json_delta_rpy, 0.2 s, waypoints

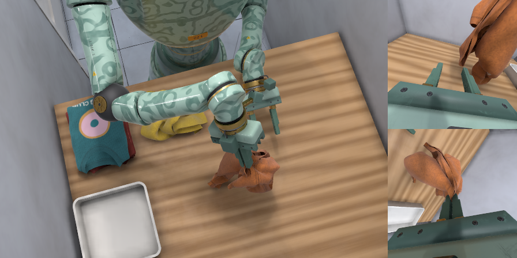R 562 3 340, 59 15 -80, 49 72 49, 3. L 472 115 150, 95 0 -31, 0 -100 0, 46. Base. Camera 697 -149 1302, -24 6 -97, 26 96 -1

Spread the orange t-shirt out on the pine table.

{"right": {"position": {"x": 0.3, "y": 0.4, "z": 0.0}, "rotation": {"roll": 0.1, "pitch": 0.0, "yaw": 0.0}}, "left": {"position": {"x": 11.2, "y": -23.7, "z": 3.5}, "rotation": {"roll": 0.1, "pitch": -5.2, "yaw": -0.5}}, "base": {"forward": 0.0, "left": 0.1, "turn_left": 0.0}}
